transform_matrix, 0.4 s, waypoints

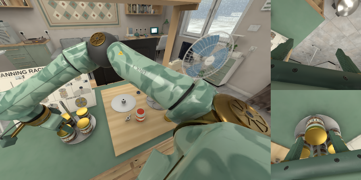R 543 -31 92, 7 -17 -98, 90 43 -1, 65. L 443 315 309, 43 -1 -90, -1 100 -1, 110. Base. Head -52 39. Camera 161 -67 488, 48 -61 -63, -78 -62 0
right matrix: -0.420 0.905 0.071 0.543 0.890 0.426 -0.165 -0.031 -0.180 -0.006 -0.984 0.092; gripper: 0.065
left matrix: -0.904 -0.007 0.427 0.443 -0.010 1.000 -0.006 0.315 -0.427 -0.009 -0.904 0.309; gripper: 0.110
base: 0.000 0.000 0.000
head: -0.902 0.681

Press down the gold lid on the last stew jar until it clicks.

right matrix: -0.420 0.905 0.072 0.544 0.890 0.426 -0.165 -0.031 -0.180 -0.005 -0.984 0.105
left matrix: -0.904 -0.007 0.427 0.443 -0.010 1.000 -0.005 0.315 -0.427 -0.009 -0.904 0.309
